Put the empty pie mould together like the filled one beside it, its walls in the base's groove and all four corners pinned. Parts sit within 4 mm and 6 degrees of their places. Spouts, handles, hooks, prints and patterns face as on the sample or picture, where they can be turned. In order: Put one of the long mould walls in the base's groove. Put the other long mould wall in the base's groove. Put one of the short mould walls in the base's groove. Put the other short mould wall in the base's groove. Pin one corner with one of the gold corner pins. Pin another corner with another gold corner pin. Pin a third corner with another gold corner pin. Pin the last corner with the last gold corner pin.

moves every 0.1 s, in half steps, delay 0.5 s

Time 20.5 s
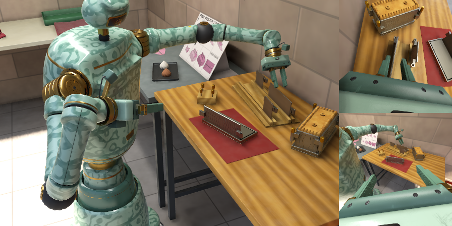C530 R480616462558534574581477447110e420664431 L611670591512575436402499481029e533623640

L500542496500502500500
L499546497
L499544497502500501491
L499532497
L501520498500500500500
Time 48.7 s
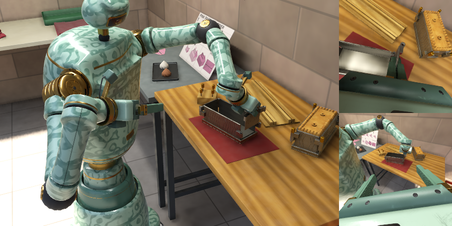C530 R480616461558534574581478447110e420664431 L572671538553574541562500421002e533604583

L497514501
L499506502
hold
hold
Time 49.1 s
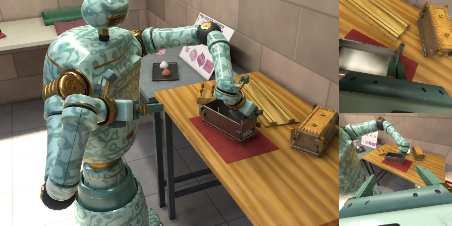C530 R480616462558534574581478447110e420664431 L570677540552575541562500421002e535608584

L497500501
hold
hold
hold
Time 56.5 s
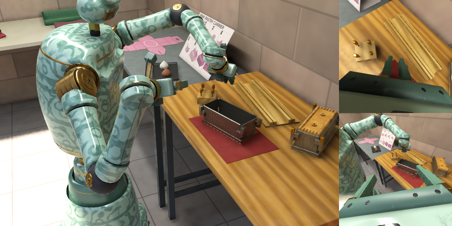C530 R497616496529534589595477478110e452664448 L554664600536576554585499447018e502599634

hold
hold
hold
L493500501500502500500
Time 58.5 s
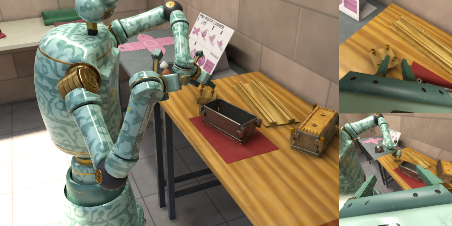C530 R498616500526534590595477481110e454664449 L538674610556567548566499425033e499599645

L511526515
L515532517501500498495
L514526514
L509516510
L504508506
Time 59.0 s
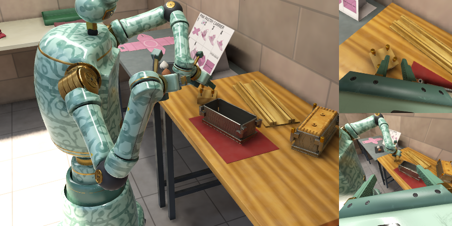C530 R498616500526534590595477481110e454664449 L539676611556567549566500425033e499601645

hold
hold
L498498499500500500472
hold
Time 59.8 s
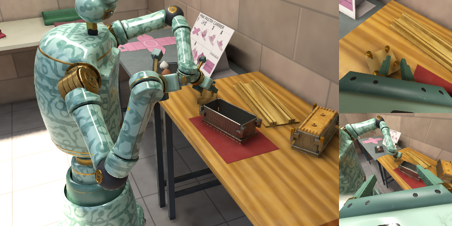C530 R498616500526534590595477481110e454664449 L542682614556567549566500425012e500605647

L500490500
L500478500
L498464499
L499450497500502500500
L505434487500510500500
L516428472500520500500
L533448447500530500500
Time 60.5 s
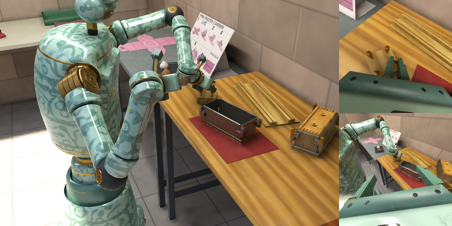C530 R498616500526534590595478481110e454664449 L542681614556567549566500425011e500604647

L548472422500534500500
L552488411501536498500
L553490409501538498500
L551490409499538497500
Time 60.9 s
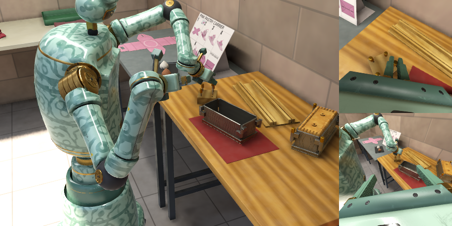C530 R498616500526534590595477481110e454664449 L543669612559567546562500421011e497595649

L551490409499536497500
L552490407501538498500
L552490407498538499500
L549492408498538499500
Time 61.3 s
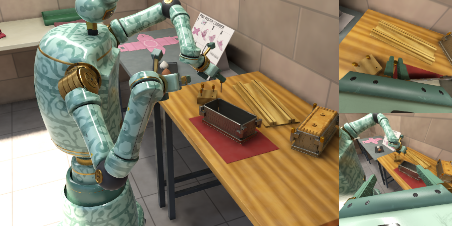C530 R498616500526534590595478481110e454664449 L554663595569566530539501408011e499597641

L549492410499538497500
L549490410499536497500
L547492413499536497500
L540496426499532497500
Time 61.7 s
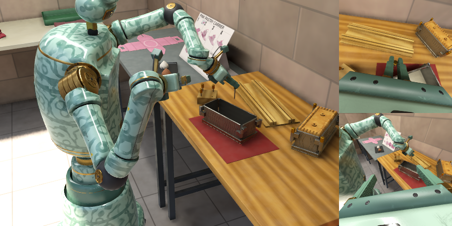C530 R498616500526534590595477481110e454664449 L565661574574566510513501401011e502602633

L529500441499526497500
L516508466498516499500
L506512485498508499500
L502510496500504500500
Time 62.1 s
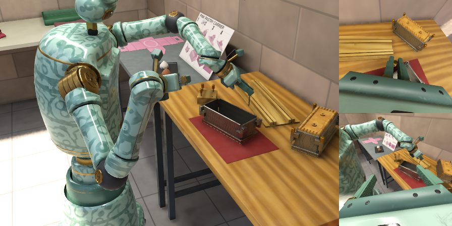C530 R498616500526534590595477481110e454663449 L576659554574566489485501401011e503609622

L500504500500502500500
L498502499
hold
hold
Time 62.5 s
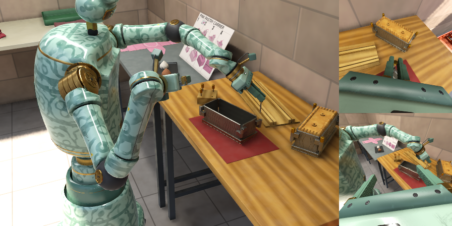C530 R498616500526534590595477481110e454664449 L581660543572566477469500405011e503615617

hold
hold
L500502500
L500506500
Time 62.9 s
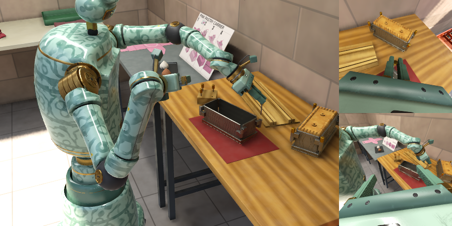C530 R498616500526534590595477481110e454664449 L581661542571566476468500405011e503615617

L498510499500502500500
L498510499
L499508502
L499508502
L499510502
L500510500
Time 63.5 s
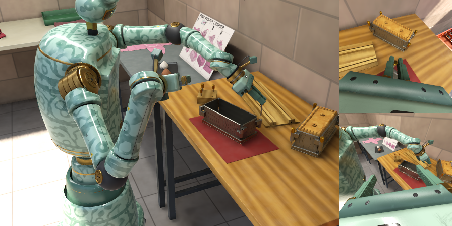C530 R498616500526534590595478481110e454664449 L581662542571566476468500405011e503616617

L498510499
L497510501
L499508502
L498508504e500496500
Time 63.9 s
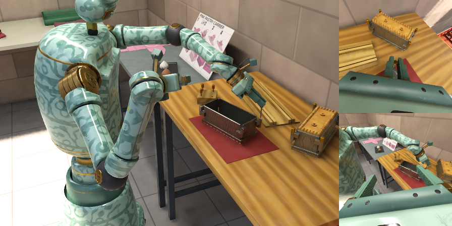C530 R498616500526534590595477481110e454664449 L581664542571566475467500406011e503617617

L498508506
L498508506
L498510504
L499508502
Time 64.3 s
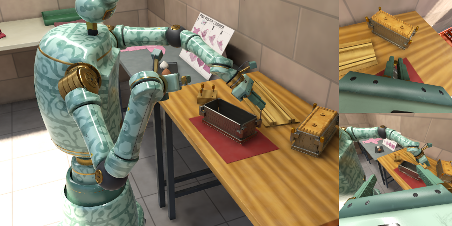C530 R498616500526534590595477481110e454664449 L581667542571566475467500406011e503619617

L500508500
L498508499
L498508499
L498510499
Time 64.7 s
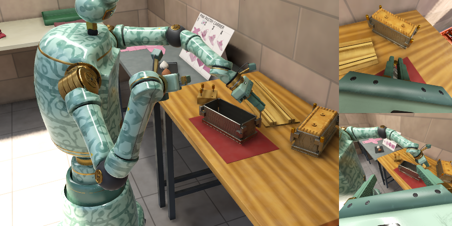C530 R498616500526534590595477481110e454664449 L581669543571566475467500406011e503619617

L498510499
L500510500
L499508502
L497508501
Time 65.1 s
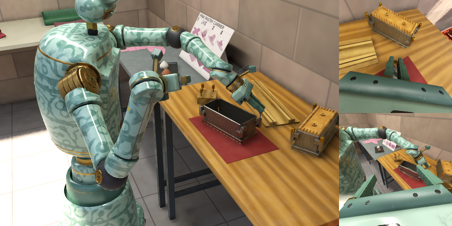C530 R498616500526534590595478481110e454664449 L581671543571566475467500406011e503620617

L498510499
L500510500
L500508500
L497508501
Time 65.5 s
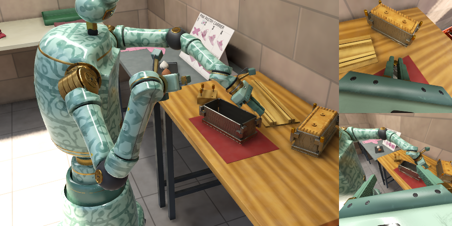C530 R498616500526534590595477481110e454664449 L581674543571566475467500406011e503622616

L497510501
L500508500
L498510499
L500500500500500500500
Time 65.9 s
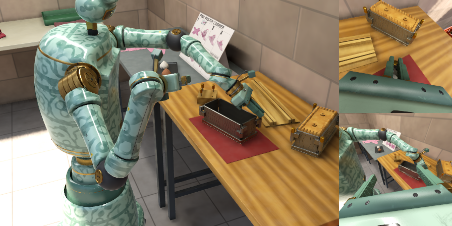C530 R498616500526534590595478481110e454664449 L581676543571566475467500406011e503623616

hold
hold
hold
hold
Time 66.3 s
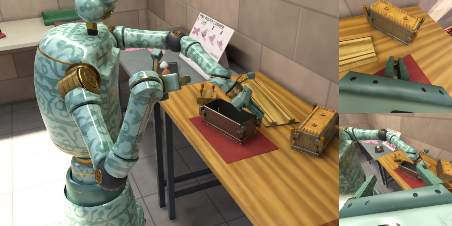C530 R498616500526534590595477481110e453664449 L581677543572565475467500406011e503624616

hold
L499500502502500501510
L497500501502500501507
hold
hold
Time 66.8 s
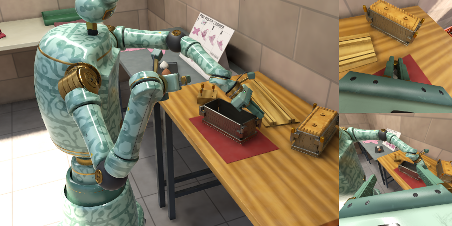C530 R498616500526534590595477481110e454664449 L581677543571565475467500406011e503624616

hold
L500498500
hold
hold
L498488499
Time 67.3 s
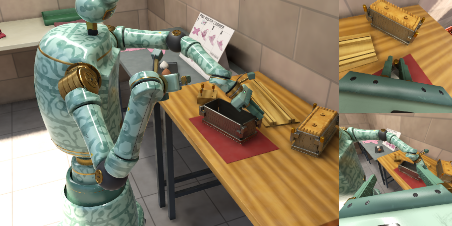C530 R498616500526534590595477481110e454664449 L581677543571566475467500406018e503624616

L497476501
L495456507500502500500
L489442515500506500515
L470454542500512500500
L447478569500516500500
L439492585499518502500
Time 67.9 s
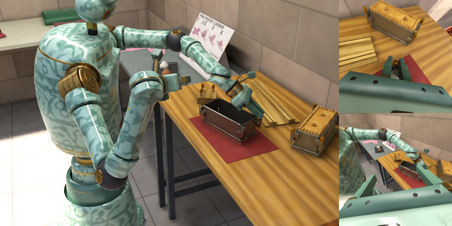C530 R498616500526534590595477481110e454664449 L581675543571566475467500406018e503622616

L435500588499520502500
L434502585501522503500e470490618
L434502585501520503500e460486611
L435502588500520500500
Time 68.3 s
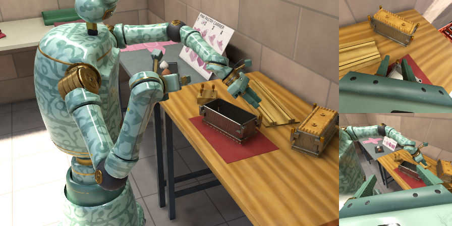C530 R498616500526534590595478481110e453664449 L574666552569565470459501409033e504614632

L433502587500520500500
L433502589501520503500
L433502587501522503500e427494591
L433502587501522503500e419494585
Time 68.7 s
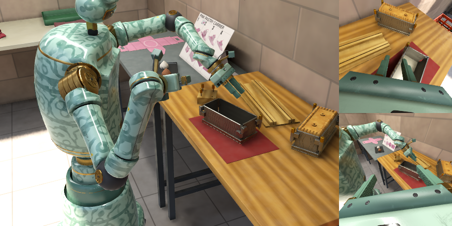C530 R498616500526534590595478481110e453664449 L560665571563566459446500416033e498612659

L434502590502520501500e410500580
L435508588500520500500e405504573
L437518582499520502500
L448528567501516503500
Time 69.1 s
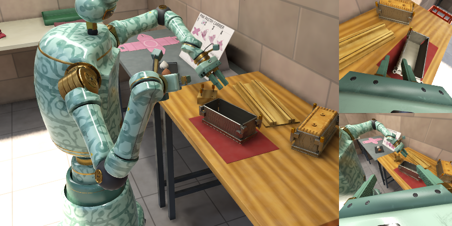C530 R498616500526534590595477481110e454664449 L546665591556566450434501425033e483611681

L461536553502514501500
L475532533500510500500
L487522516500506500500
L494514508e492514503
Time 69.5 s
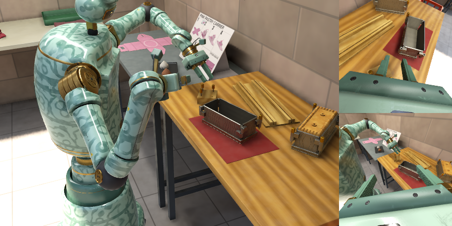C530 R498616500526534590595477481110e453664449 L532667610548566443423501436033e463613697

hold
L497502501
hold
hold
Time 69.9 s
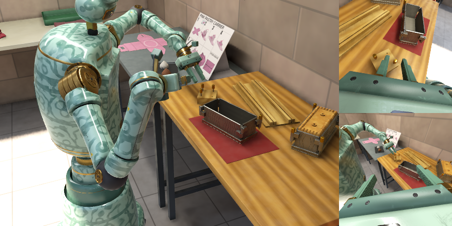C530 R498616500526534590595477481110e454664449 L526673617543566439418501443033e454617702

hold
L502506496499500502500
L506514492501500503500
L510526482501502503500
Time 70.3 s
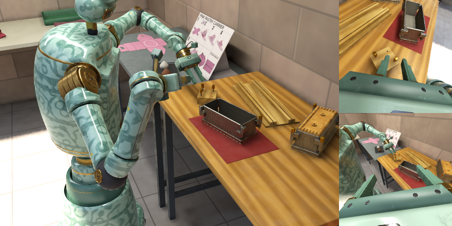C530 R498616500526534590595477481110e453663449 L526674618543567439418501443033e454619702

L512534477501502503494
L510530482
L506518490
L502508494
hold
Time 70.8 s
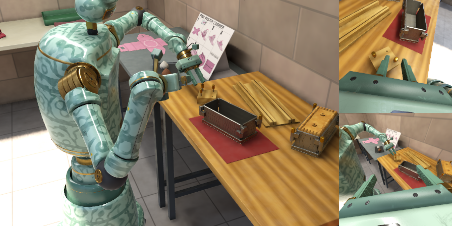C530 R498616500526534590595477481110e453663449 L527677616541567439418499443033e458619700

hold
L499498502500500500473
hold
hold
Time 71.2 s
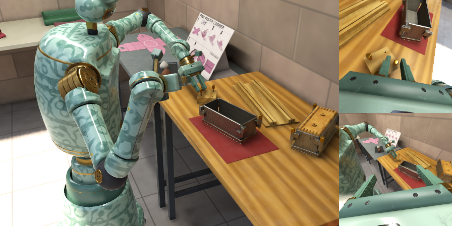C530 R498616500526534590595477481110e453663449 L529682613541568439418499443027e462620698

hold
hold
hold
L498490499
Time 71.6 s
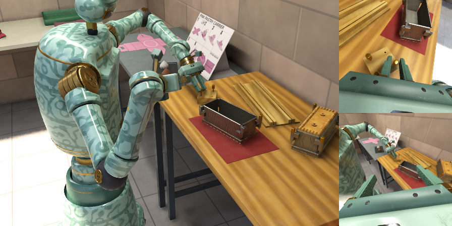C530 R498616500526534590595477481110e453663449 L529682613541568439418499443011e462619698

L500476500
L500460500
L502446496500502500500
L508432486500512500500
L514426471498524499500e524468484
L528444449498532499500e552476468
L541464428498534499500e577490450
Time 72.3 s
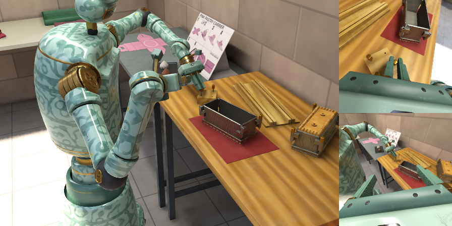C530 R498616500526534590595477481110e453663449 L529679613541568439418499443011e461618699

L547478420498536499500e588498435
L546480422498536499500
L535484432498530499500
L527490446499524497500
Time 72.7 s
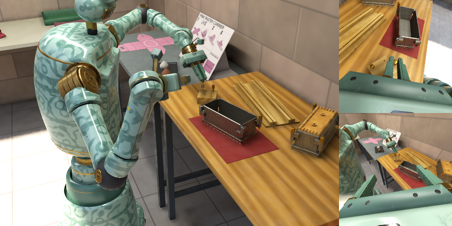C530 R498615500526534590595477481110e453664449 L532664608533568434411499454011e467613695

L518502468499516497500
L507512488500510500500
L501508498
hold
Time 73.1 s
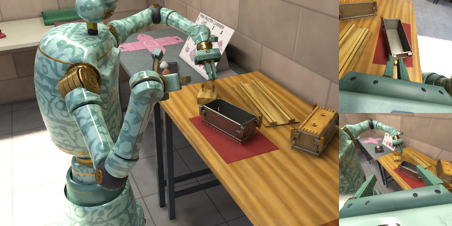C530 R498616500526534590595477481110e453663449 L541660591513567427402498480011e484613680

L499502502
hold
hold
hold
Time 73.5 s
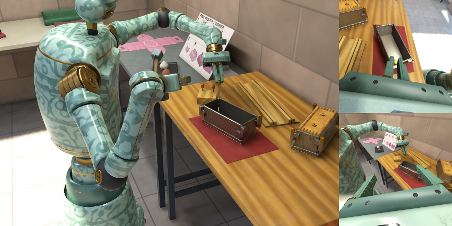C530 R498616500526534590595477481110e453663449 L544660585505567426400498492011e489615675

hold
L497500501
L495504502499502497500
L495508502497502497500
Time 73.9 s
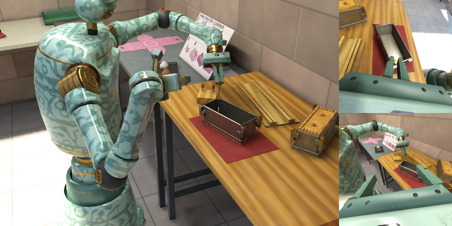C530 R498616500526534590595477481110e453663449 L544661585505567426400498491011e489615675

L497510503
L499510502
L500510500
L498508499
L497508501
L499510502
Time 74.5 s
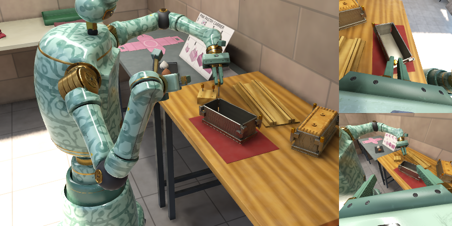C530 R498616500526534590595477481110e453664449 L544662585505566425400499492011e488617676

L500510500
L498510499
L500510500
L501508503
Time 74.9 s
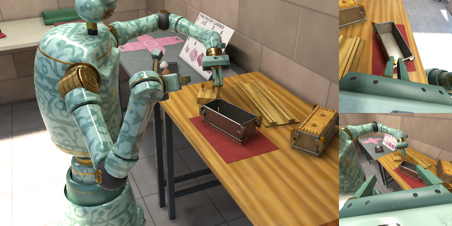C530 R498616500526534590595478481110e453663449 L544665585505566425400499492011e488618676

L503508503
L503508503
L502508501
L500510500
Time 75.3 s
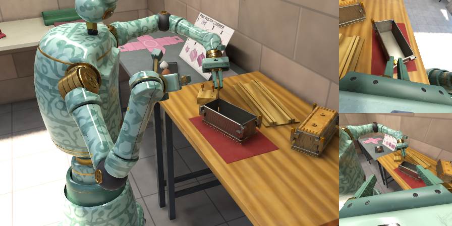C530 R498616500526534590595477481110e453663449 L544667586505566425400499492011e488619676

L498510499
L498510499
L498510499
L498510499
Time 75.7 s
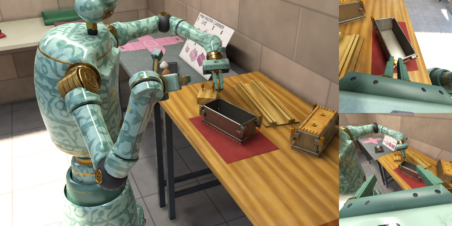C530 R498616500526534590595477481110e453663449 L545669586505566425400499492011e489621676

L498508499
L498508499
L498510499
L498510499
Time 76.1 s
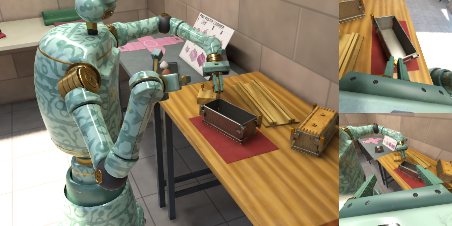C530 R498616500526534590595477481110e453663449 L544672586505566425400499492011e489622676

L500510500
L499510502
L497510501
L498510499
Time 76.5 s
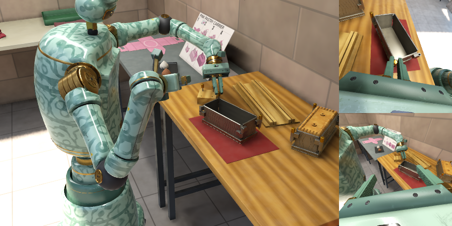C530 R498616500526534590595477481110e453663449 L544674586505566425400499492011e489623675

L500508500
L497512501
L498500499
hold
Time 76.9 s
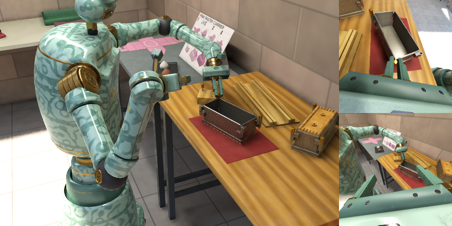C530 R498616500526534590595477481110e453663449 L544676586505566425400499492011e489625675

hold
hold
hold
L500500500
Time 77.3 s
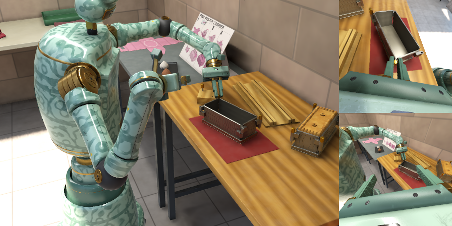C530 R498616500526534590595477481110e453664449 L544677586506565424400500492011e489625675

L500500500500500500510
L500500500500500500507
hold
hold
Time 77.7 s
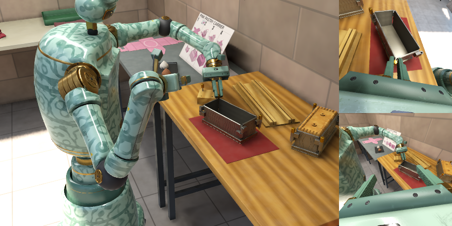C530 R498616500526534590595477481110e453664449 L544677586505566425400499492011e489625675

L497498501
hold
hold
hold
L500488500
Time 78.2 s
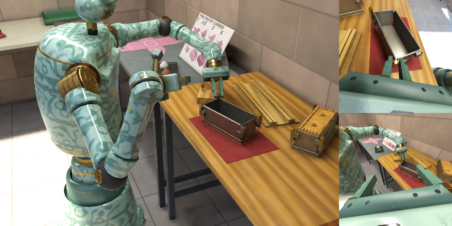C530 R498616500526534590595478481110e453663449 L544677586505566425400499492018e489625675

L500476500
L498460504500498500500
L498446514500496500515
L495456548502494501500
L492476581502490501500
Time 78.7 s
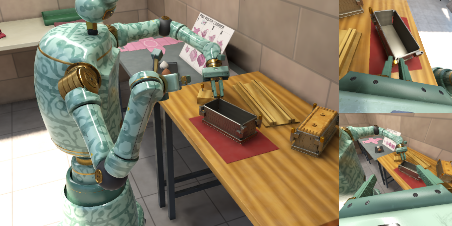C530 R498616500526534590595477481110e453663449 L544677586505566425400499492018e489624675

L491488600500486500500
L489498604500486500500
L491508600502488501500e444500546
L490518596502488501500e450502538
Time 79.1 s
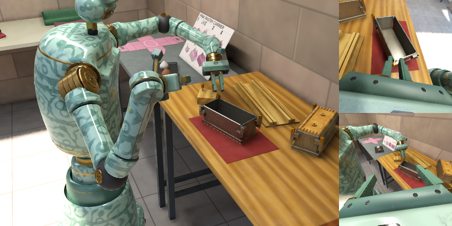C530 R498616500526534590595477481110e453663449 L544667588507566425400499490031e486620679

L493528579502490501500
L495534559502492501500
L498528536502494501500
L499518517
